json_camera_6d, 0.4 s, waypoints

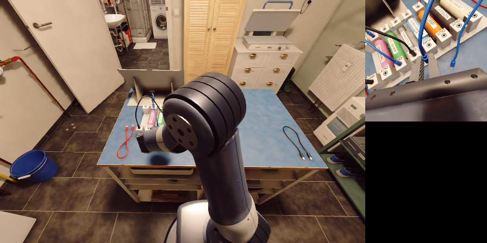R -62 48 713, 26 -10 96, 94 26 -23, 13. Base. Camera 691, 0 -68 -74
{"arm": {"position": [-0.062, 0.048, 0.713], "rotation": [0.230, -0.959, -0.165, 0.937, 0.264, -0.228], "gripper": 0.013}, "base": [0.000, 0.000, 0.000]}

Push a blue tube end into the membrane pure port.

{"arm": {"position": [-0.064, 0.044, 0.735], "rotation": [0.246, -0.954, -0.169, 0.927, 0.283, -0.247], "gripper": 0.000}, "base": [0.001, 0.000, -0.001]}
